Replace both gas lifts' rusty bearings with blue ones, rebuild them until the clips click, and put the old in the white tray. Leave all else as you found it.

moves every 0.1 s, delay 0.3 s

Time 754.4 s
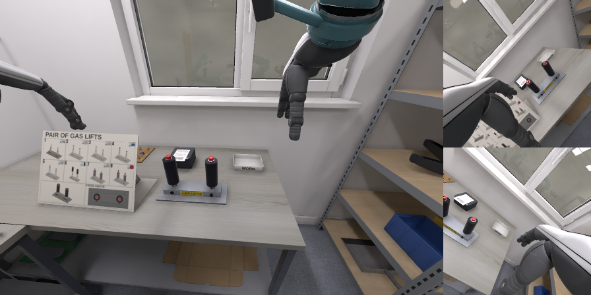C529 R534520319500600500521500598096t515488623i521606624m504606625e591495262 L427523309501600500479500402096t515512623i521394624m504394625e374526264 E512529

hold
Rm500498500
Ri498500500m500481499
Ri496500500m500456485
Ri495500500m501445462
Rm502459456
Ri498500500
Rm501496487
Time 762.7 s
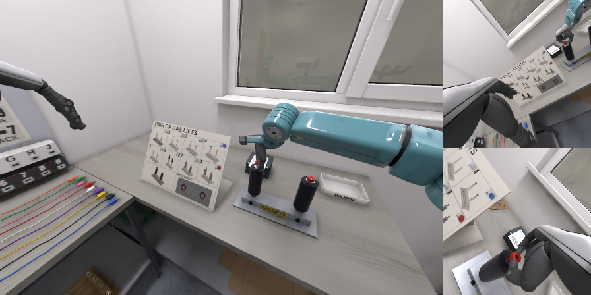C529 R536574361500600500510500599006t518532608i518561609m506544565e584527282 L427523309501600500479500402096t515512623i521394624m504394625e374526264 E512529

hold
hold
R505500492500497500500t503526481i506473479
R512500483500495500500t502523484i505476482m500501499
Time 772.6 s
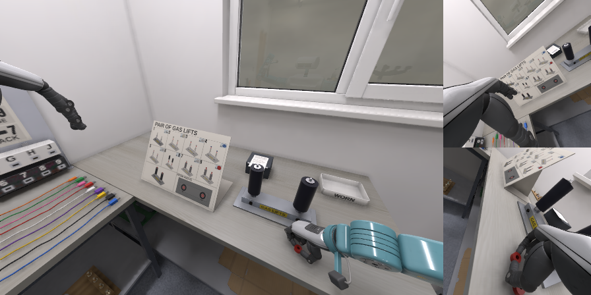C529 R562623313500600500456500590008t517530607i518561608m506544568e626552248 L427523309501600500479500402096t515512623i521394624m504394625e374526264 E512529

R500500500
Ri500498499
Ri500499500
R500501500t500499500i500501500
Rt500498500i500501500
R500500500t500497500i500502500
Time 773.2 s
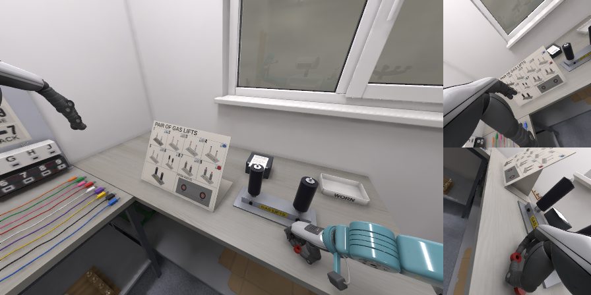C529 R562623314500600500456500590008t517530607i518561608m506544568e626552248 L427523309501600500479500402096t515512623i521394624m504394625e374526264 E512529

R500495500t500497500i500503500
R500489500t499495500i499507500m500500501
R500482500t500496500i499507499m500500503e502487500
R500479500t500498500m500500505
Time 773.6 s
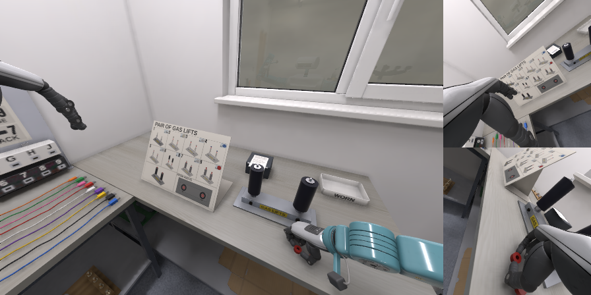C529 R562623314500600500456500590011t517527607i518563608m506544568e626552248 L427523309501600500479500402096t515512623i521394624m504394625e374526264 E512529

R500481500
R500485500m500500503
R500492500
R500497500m500500501
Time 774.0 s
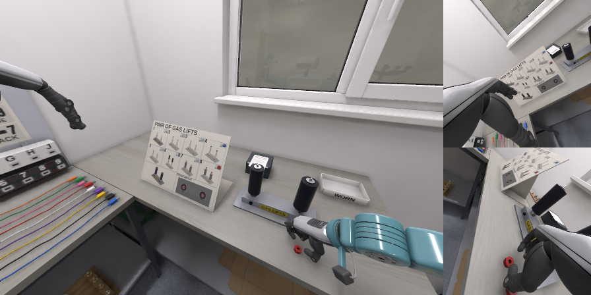C529 R561615313500600501456500590019t517523607i517570607m506544572e627548248 L426523309501600500479500402096t515512623i521394624m504394625e374526264 E512529

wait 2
Rt500499501i500502502m500500501
Rt501495508i500509511m499501512
Rt501483516i501522517m498513534
Rt500472515i505529513m499544547
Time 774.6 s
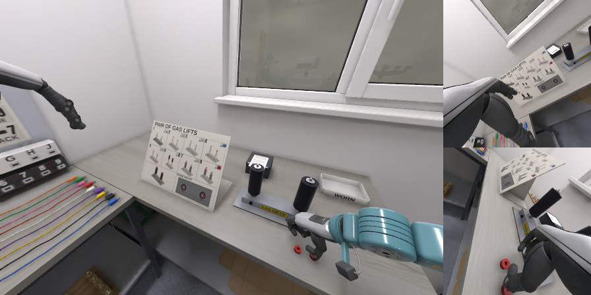C529 R562612313500600500456500590019t517523607i517570607m506544574e627546247 L426523309501600500479500402096t515512623i521394624m504394625e374526264 E512529

Rt500471508i506521506m501558537
Rt499481501i506509501m502548517
Rt498491499i503505499m502526502
hold
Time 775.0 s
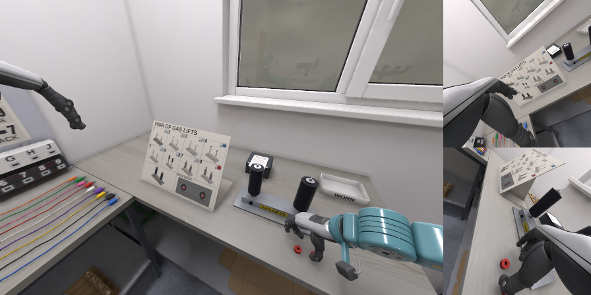C529 R562612313500600500456500590067t517501624i519598625m504568618e627546247 L426523309501600500479500402096t515512623i521394624m504394625e374526264 E512529

hold
hold
R500488500t500505501i500491501m500495500
R501474501500501500500t500511501i500485501m500489500
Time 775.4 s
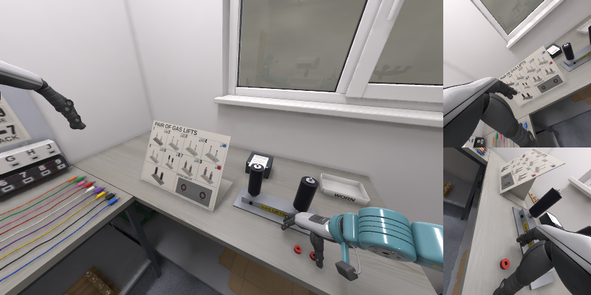C529 R561613313500600500456500590096t516488623i524605624m507606626e627546247 L426523309501600500479500402096t515512623i521394624m504394625e374526264 E512529

R501461503500504500500t499515501i500486501m500488500
R502454504500506500500t499509500i500495500m500488500
R503450507500510500500t500506500i500497500m500495500
R504449510499513500500t500501500i501500500m500500499
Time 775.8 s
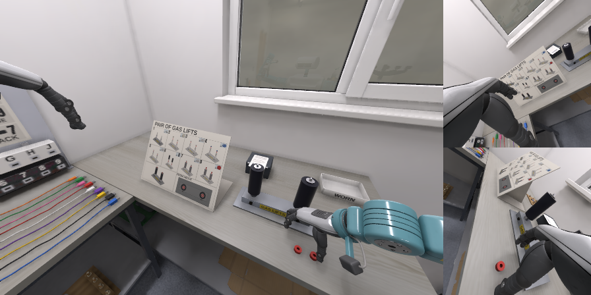C529 R562606314500600500457500590086t516495624i523594625m507599625e628544247 L426523309501600500479500402096t515512623i521394624m504394625e374526264 E512529

R505451512499515500500t500506500i500497500m500499500e493475507
R506453514500517500500t500501500i500499500m500498500e491473508
R508459517500518500500
R509466522500518500500
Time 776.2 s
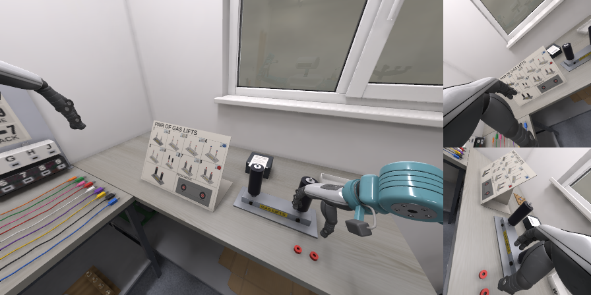C529 R563585317500600500471500596073t515503624i524590625m506592625e627536247 L426523309501600500479500402096t515512623i521394624m504394625e374526264 E512529

R512476530500518500500
R515485535500517499500
R516499538500516499500
R515509536501514499500
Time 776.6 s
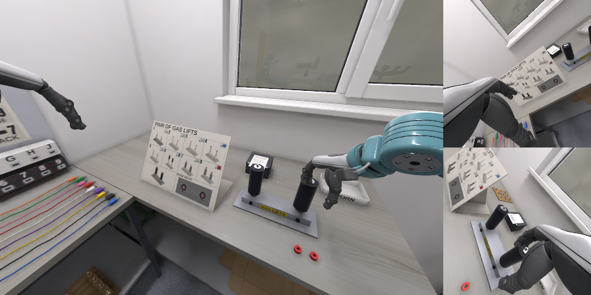C529 R567569325500600500497500600070t515504624i524589625m506590625e623526251 L427523309500600500479500402096t515512623i521394624m504394625e374526264 E512529

R511518526501510500500
R506520514501505500500
R502514505
hold
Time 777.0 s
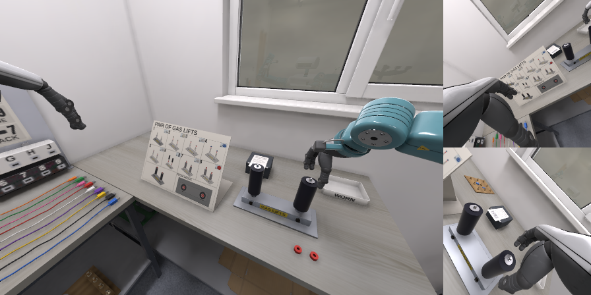C529 R573569340500600500518500598070t515504624i524589625m506590625e617525259 L426523309500600500479500402096t515512623i521394624m504394625e374526264 E512529

hold
hold
R500500500500501500500
hold
R500500500500500500500
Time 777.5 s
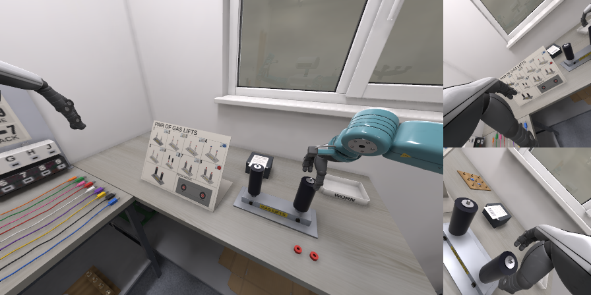C529 R574574342500600500521500598070t515504624i524589625m506590625e616527261 L427523309501600500479500402096t515512623i521394624m504394625e374526264 E512529

R500503500t500505500i500495500m500495500
R500507500
R500512500t500505500i500495500m500495500
R501516500t500505500i500495500m500495500
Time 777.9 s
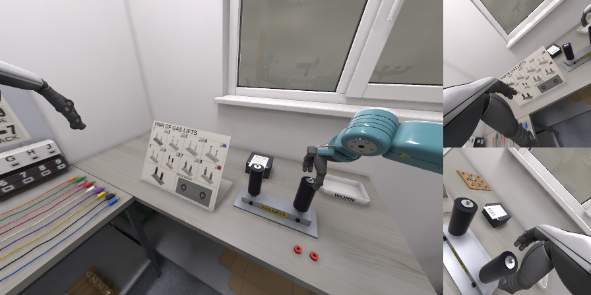C529 R574574342500600500521500598070t515504624i524589625m506590625e616527261 L427523309501600500479500402096t515512623i521394624m504394625e374526264 E512529

R500516500t500505500i500495500m500495500
R500511500i500495500m500495500
R500505500t500504500i500495500m500495500
R500502499t500504500i500495500m500495500
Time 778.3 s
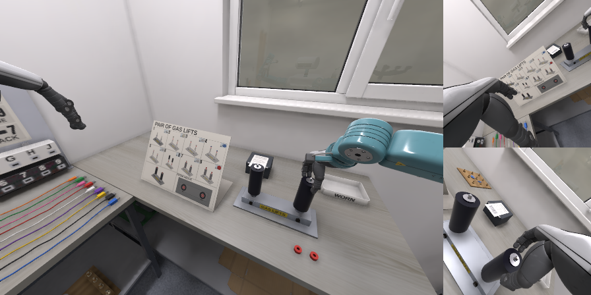C529 R574579342500600500521500598057t515511624i524582625m506583625e616529261 L426523309501600500479500402096t515512623i521394624m504394625e374526264 E512529

Rt500504500i500495500m500495500
Rt500499500i500495500m500495500
Ri500500499m500495500
Rt500507499i500497499m500498499
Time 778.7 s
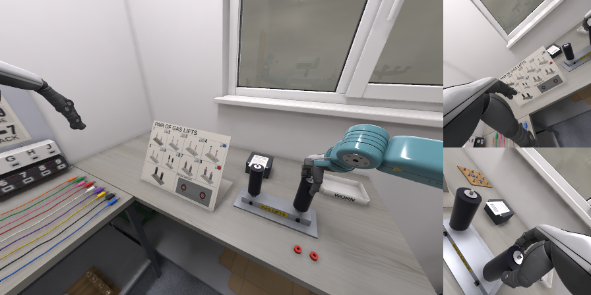C529 R574581342500600500521500598047t515515624i524576625m506577625e616531262 L426523309501600500479500402096t515512623i521394624m504394625e374526264 E512529

Rt501516498i499495499m500496498
Rt501521497i499491499m500493498
Rt501519497
R500500501t501519497i499490499m500491498
R500498501
R500495501
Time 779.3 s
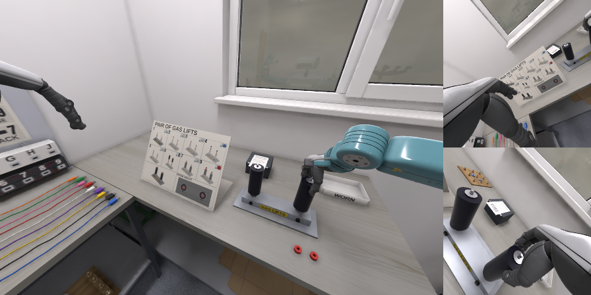C529 R574581342500600500521500598043t515517624i524575625m506574625e616531262 L426523309501600500479500402096t515512623i521394624m504394625e374526264 E512529

R500489500i499490498
R500481500e498488499
R500473500
R500465500
R500459500
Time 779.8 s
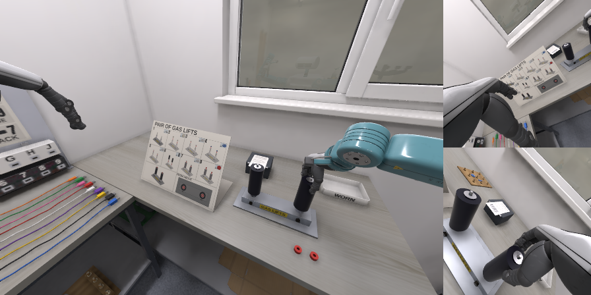C529 R574580342500600500521500598043t515517624i524575626m506574625e616530261 L426523309501600500479500402096t515512623i521394624m504394625e374526264 E512529

R500454500
R500453500
R499453500
R499456500
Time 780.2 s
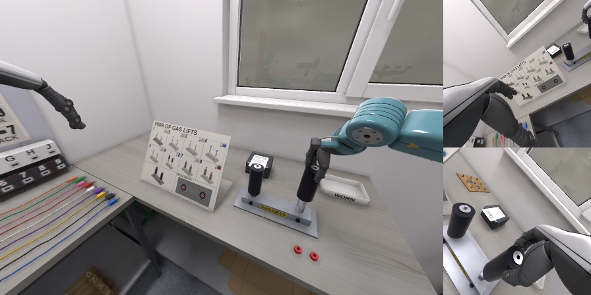C529 R574566342500600500521500598043t515517624i524574625m506574625e615524261 L426523309501600500479500402096t515512623i521394624m504394625e374526264 E512529

R500462500
R502474495
R505489486
R510504476
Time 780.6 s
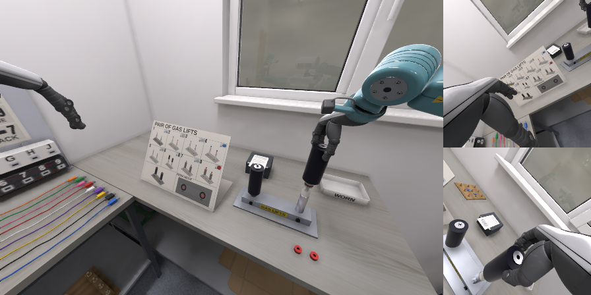C529 R574548342500600500521500598043t515517624i524574625m506574625e612516261 L426523309500600500479500402096t515512623i521394624m504394625e374526264 E512529

R514516466
R516524461e529511467
R516528459
R515530460
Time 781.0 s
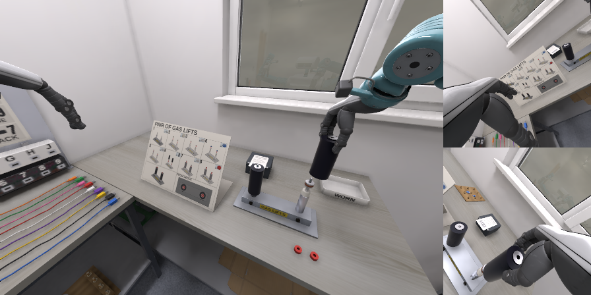C529 R576542337500600500521500598043t515517624i524574625m506574625e614514257 L426523309501600500479500402096t515512623i521394624m504394625e374526264 E512529

R515531461t503519496
R514533465
R512535470
R508536479
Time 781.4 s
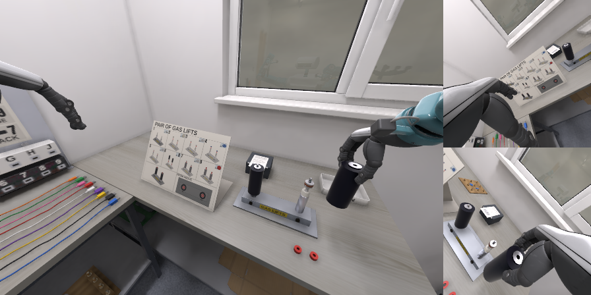C529 R582554320500600501521499598043t515517624i524574625m506574625e626521243 L426523309501600500479500402096t515512623i521394624m504394625e374526264 E512529

R503537490
R500538498
R500538501
R500536500e501508500
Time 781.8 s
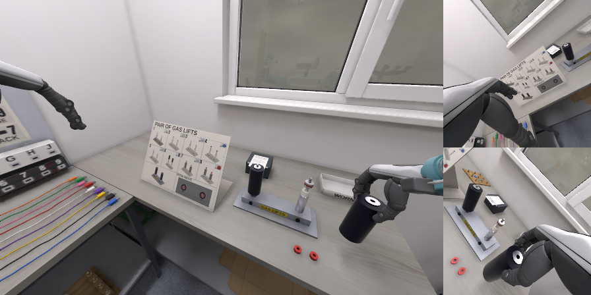C529 R587568308500600501521499598043t516517624i524575625m506574625e632530231 L426523309501600500479500402096t515512623i521394624m504394625e374526264 E512529

R500532500e501507500
R500526500
R500522500t500519496
R500515500
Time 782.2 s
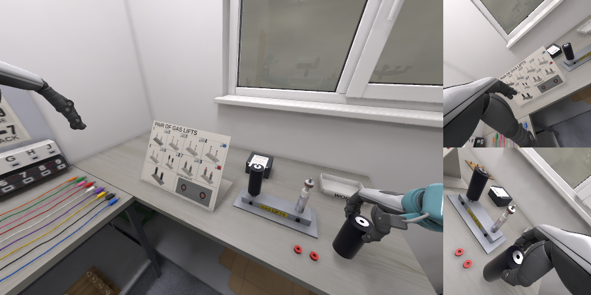C529 R587585307500600500521500598043t516517624i524575625m506574625e633535230 L427523309501600500479500402096t515512623i521394624m504394625e374526264 E512529

R500509500
R500505500
hold
hold
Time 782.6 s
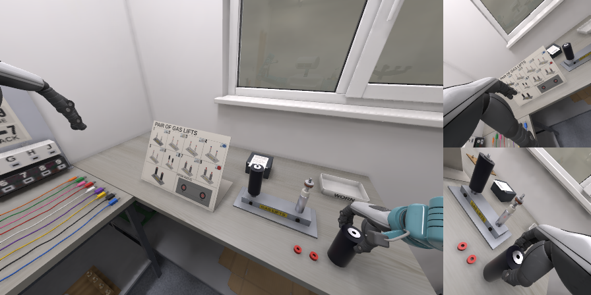C529 R587595308500600500521500598043t516517624i524575625m506574625e634538231 L427523309500600500479500402096t515512623i521394624m504394625e374526264 E512529

hold
R500500500t501510499i499495499m500496499
R500501500t499500500i500499500m500499500
Rt500499500i500501500m500501500
R499500500t500499500i500502500m500502500
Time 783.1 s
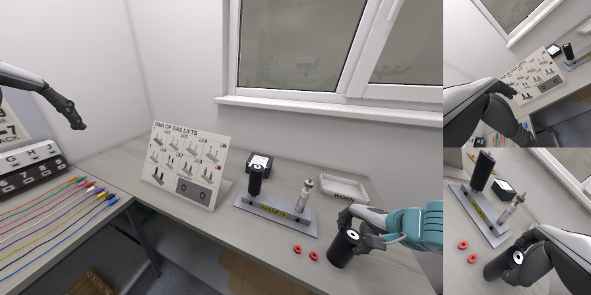C529 R588596308500600500521500598043t515517624i524574625m506574625e634539231 L427523309501600500479500402096t515512623i521394624m504394625e374526264 E512529

R499495499t500499500i500503500m500502500
R500489499t500498500i500503500m500503500
R500480500t500493500i500508500m500510500
R499473502t500489500i500512500m500514500
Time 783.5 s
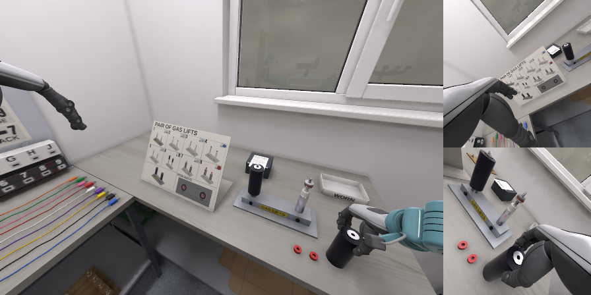C529 R588596308500600500521500598047t515514624i524576626m506575626e634539231 L427523309501600500479500402096t515512623i521394624m504394625e374526264 E512529

R494464507t500492500m500510500
R487459513500499500500
R478461522500498500500e487476529
R471467530500498500500
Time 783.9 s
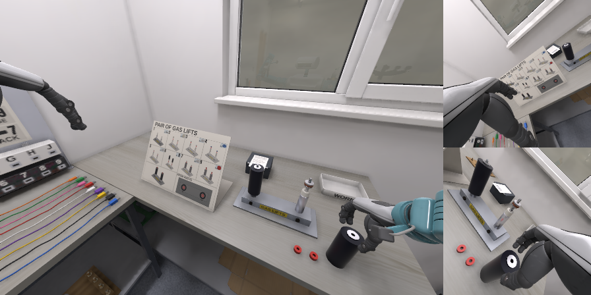C529 R587589308500600500521500598062t515508624i524584626m506585626e634537231 L427523309501600500479500402096t515512623i521394624m504394625e374526264 E512529

R466474535500498500500
R464480537500498500500
R463486538500498500500
R462492539500497500500
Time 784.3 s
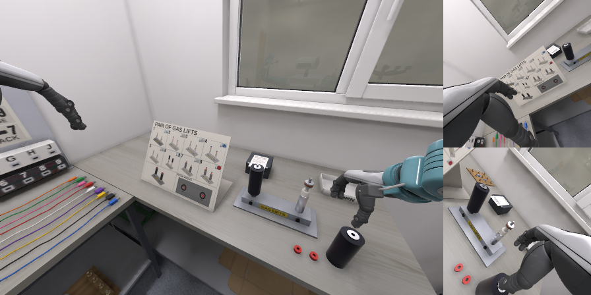C529 R579573316500600500519500598070t515504624i524590626m507589626e628528242 L427523309500600500479500402096t515512623i521394624m504394625e374526264 E512529

R461496540
R461499540501498500500
R461501540501497500500
R461501540
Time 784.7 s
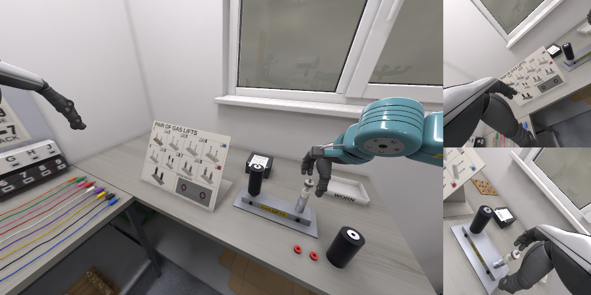C529 R564567332500600499516501599071t515504624i524590626m507589626e616523260 L427523309500600500479500402096t515512623i521394624m504394625e374526264 E512529

R462505540501498500500
R464510537501498500500
R474517527501498500500
R485520517
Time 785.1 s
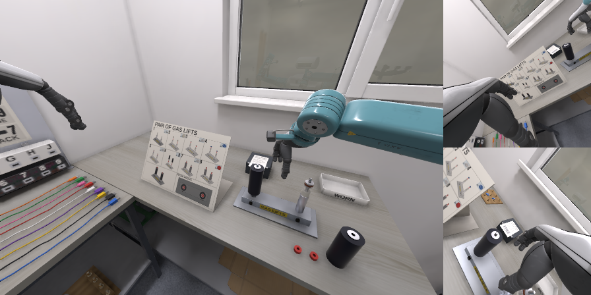C529 R547566349500600499513501599071t515504624i524590626m507589626e598523274 L427523309500600500479500402096t515512623i521394624m504394625e374526264 E512529

R495515508
hold
hold
hold
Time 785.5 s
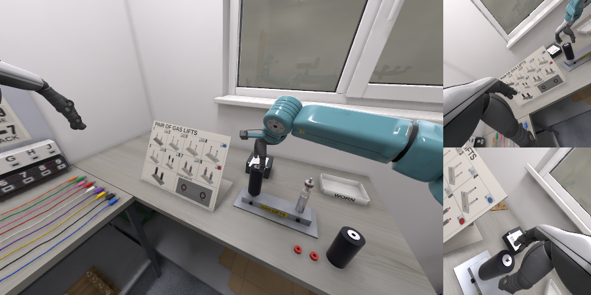C529 R536572360500600499511501599071t515504624i524590625m507589626e584527282 L427523309500600500479500402096t515512623i521394624m504394625e374526264 E512529

hold
hold
hold
R501500500
hold
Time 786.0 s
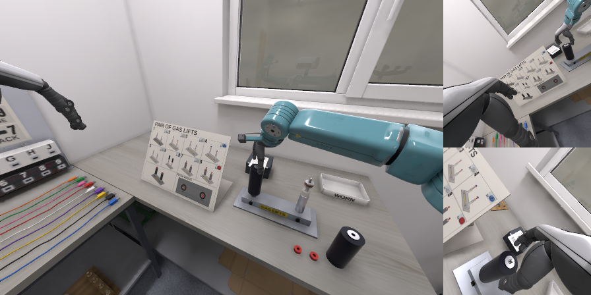C529 R536574361500600500511500599071t515504624i524590625m507589626e583528283 L427523309501600500479500402096t515512623i521394624m504394625e374526264 E512529

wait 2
R500505500t500505500i499495500m500495500
R500510500
R500515500t500505500m500495500
R500516500t500504500i500496500m500495500
R500513500t500504500i500495500m500495500
R500508500t500504500m500495500
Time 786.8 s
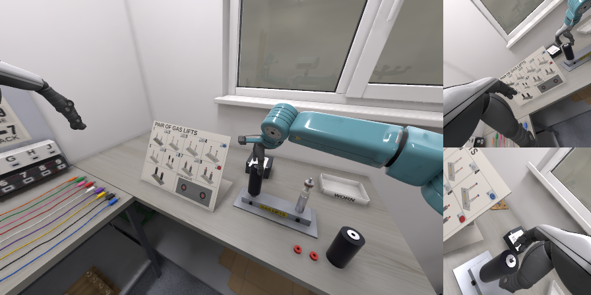C529 R536576361500600500511500599064t515507624i524586626m506586626e584529283 L427523309501600500479500402096t515512623i521394624m504394625e374526264 E512529

Rt500504500i500495500m500494500
R500501500t500504500i500495500m500494500
Rt500504500i500495500m500494500
Rt500499500i500495500m500494500
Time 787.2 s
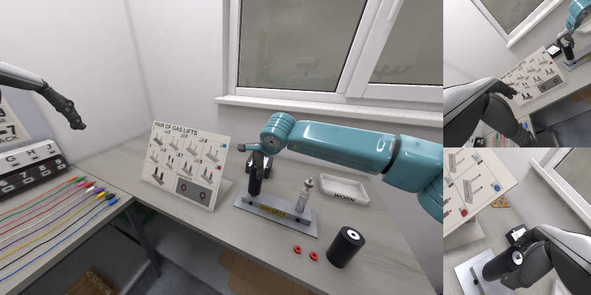C529 R536581361500600500511500599054t515512624i523581626m506580626e584531283 L427523309501600500479500402096t515512623i521394624m504394625e374526264 E512529

Ri500495500m500499499
Rt500504500i500498500m500497499
Rt501513498i500497499m500495498
Rt501520497i499494499m500492498
Rt502520496i499492498m500491497
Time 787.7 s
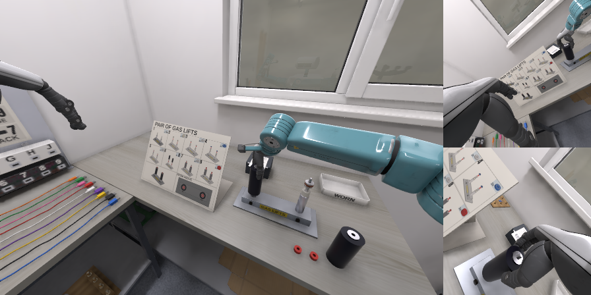C529 R536581361500600500511500599047t515513624i524574626m506574626e584531283 L427523309501600500479500402096t515512623i521394624m504394625e374526264 E512529

Rt501520497i499490498m500489497
R500497500
R500492500t501519497
R500485500
R500477500
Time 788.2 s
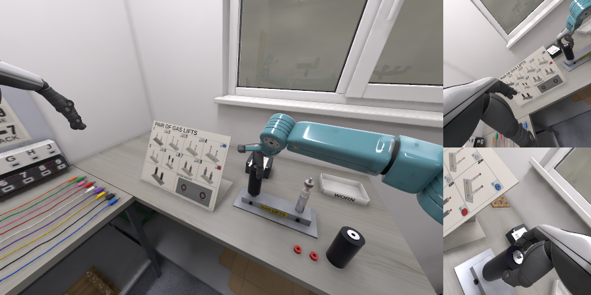C529 R536581361500600500511500599043t515516624i524574625m507573625e584531283 L427523309501600500479500402096t515512623i521394624m504394625e374526264 E512529

R500468500
R499461500
R500457500
R500454500
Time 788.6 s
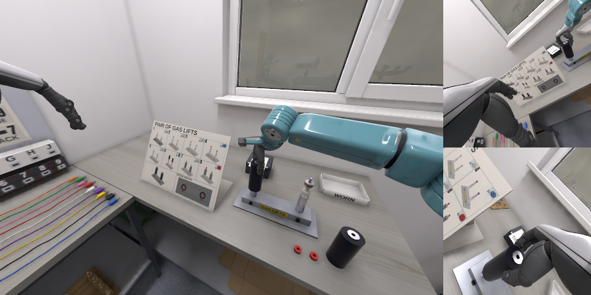C529 R536575361500600500511500599043t515516624i524574625m507573625e584529283 L427523309501600500479500402096t515512623i521394624m504394625e374526264 E512529

R500453500
R500454499
R499460499
R500467498
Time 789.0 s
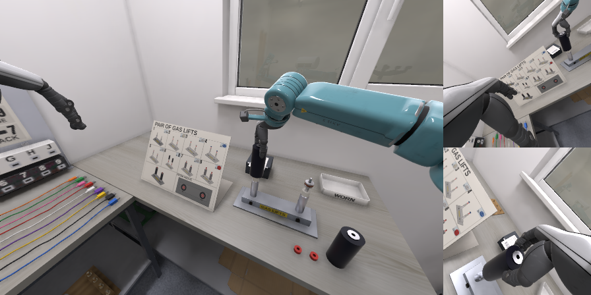C529 R536557361500600500511500599043t515516624i524574625m507573625e581521281 L427523309500600500479500402096t515512623i521394624m504394625e374526264 E512529

R504481491
R509495481
R514511470e538497486
R517521462
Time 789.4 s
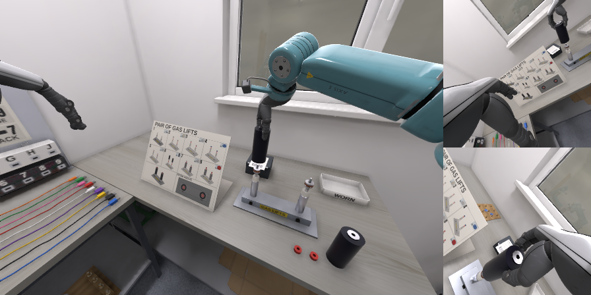C529 R536542360500600500511500599043t515516624i524574625m507573625e576514280 L427523309501600500479500402096t515512623i521394624m504394625e374526264 E512529

R518527458
R518529458
R518530459
R517532461
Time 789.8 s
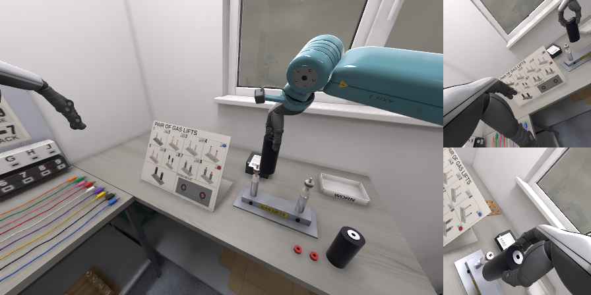C529 R542547347500600500511500599043t515516624i524574625m507573625e590512275 L426523309501600500479500402096t515512623i521394624m504394625e374526264 E512529

R515534466
R511536474
R506537485
R502538495
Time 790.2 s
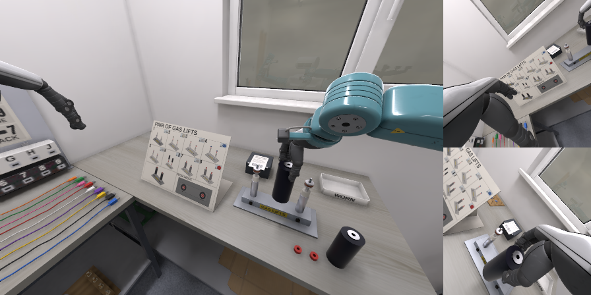C529 R549561331500600501511499599043t515516624i524574625m507573625e606517266 L426523309501600500479500402096t515512623i521394624m504394625e374526264 E512529

R500538500
R500538500
R500535499
R500530500
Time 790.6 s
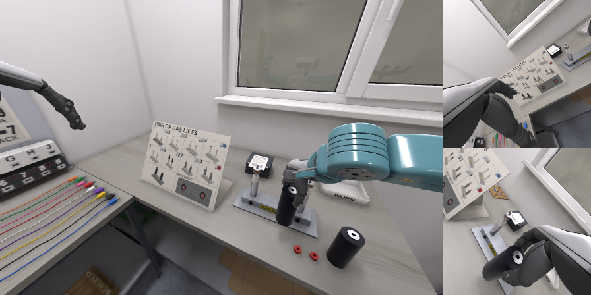C529 R551576325500600500511500599043t515516624i524574625m507573625e613525264 L426523309501600500479500402096t515512623i521394624m504394625e374526264 E512529

R500523500
R499518500e499507502
R500512500e498503502
R500507500
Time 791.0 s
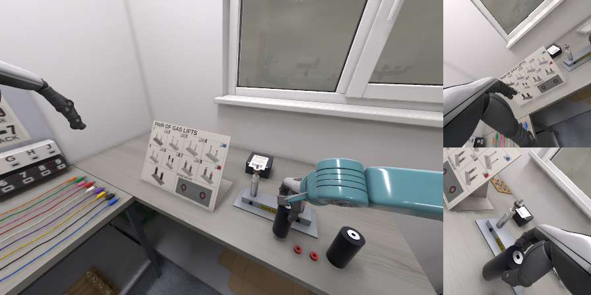C529 R551591325500600500511500599043t515516624i524574625m507573625e613532265 L426523309501600500479500402096t515512623i521394624m504394625e374526264 E512529

R500503500
hold
hold
hold
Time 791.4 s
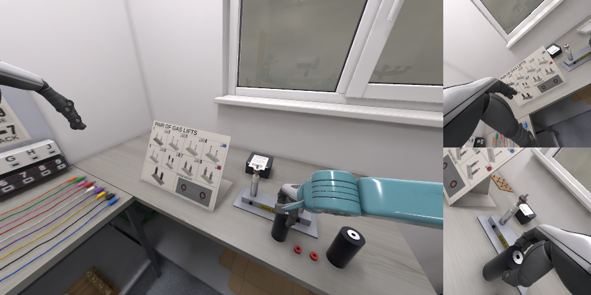C529 R551596325500600500511500599043t515516624i524574625m507573625e613535266 L426523309501600500479500402096t515512623i521394624m504394625e374526264 E512529

hold
R500500500t501510499i499495499m500495499
R500501500t499500500i500499500m500499500
Rt500499500i500501500m500501500
R500500499t500499500i500502500m500502500
R500496499t500499500i500503500m500502500
R500491500t500498500i500503500m500502500
R500485500t500493500i500508500m500511500
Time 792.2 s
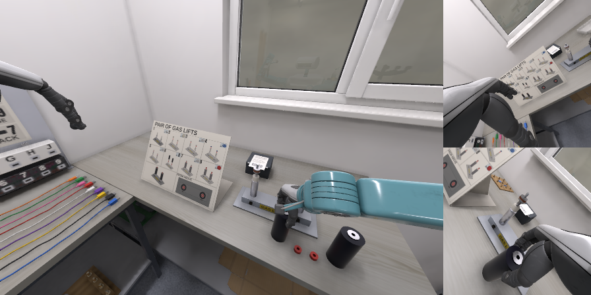C529 R551596325500600500511500599046t515514625i524575625m507574626e613535266 L427523309501600500479500402096t515512623i521394624m504394625e374526264 E512529

R500482500t500494500
R500483500t500496500m500507500
R500487500i500502500
R500493500t501500500
